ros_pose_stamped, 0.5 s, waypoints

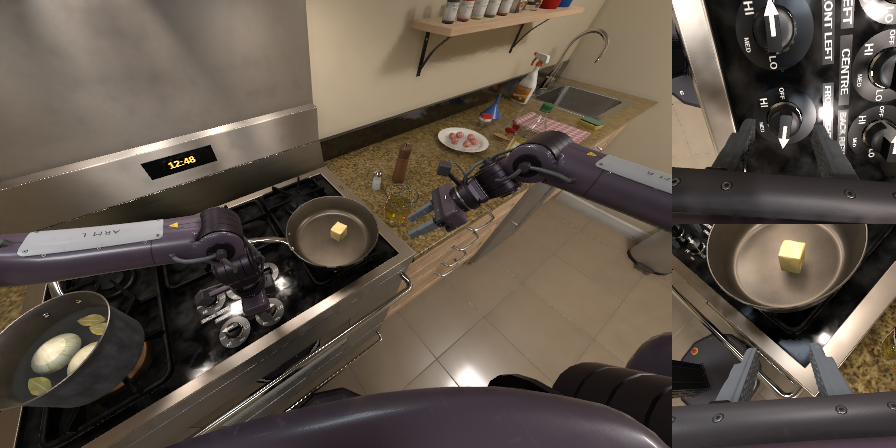R 481 -281 1094, 17 59 -79, 93 -37 -8, 50. L 390 124 967, 1 -2 -100, 98 20 1, 56. Base. Head -10 49. Camera 133 -16 1546, 65 -11 -75, -17 -98 0
right_pose: {position: {x: 0.4811, y: -0.2811, z: 1.0945}, orientation: {x: -0.789, y: -0.520, z: -0.250, w: 0.213}}
right_gripper: {position: 0.0499}
left_pose: {position: {x: 0.3900, y: 0.1237, z: 0.9673}, orientation: {x: 0.631, y: 0.776, z: -0.004, w: 0.010}}
left_gripper: {position: 0.0558}
base: {forward: 0.0000, left: 0.0000, turn_left: 0.000}
head: {pan: -0.175, tilt: 0.850}

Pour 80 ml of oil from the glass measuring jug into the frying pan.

right_pose: {position: {x: 0.4804, y: -0.2805, z: 1.0949}, orientation: {x: -0.789, y: -0.520, z: -0.249, w: 0.212}}
left_pose: {position: {x: 0.3918, y: 0.1122, z: 0.9862}, orientation: {x: 0.554, y: 0.819, z: -0.060, w: 0.137}}
head: {pan: -0.178, tilt: 0.850}
